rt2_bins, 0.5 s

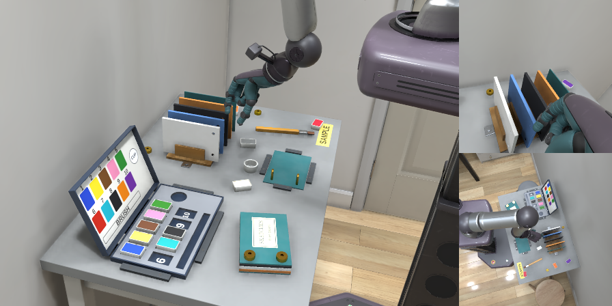R 439 -18 149, 20 32 -92, 83 -56 -2, 27, tips 15 17 125, 15 76 125, 6 43 74, -10 40 66, -21 39 60. Base. Camera 27 931 705, 34 -77 -54, -90 -43 4

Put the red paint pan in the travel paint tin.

0 99 37 120 131 124 58 181 128 128 128 128 128 128 128 128 128 128 128 128 128 128 128 128 128 128
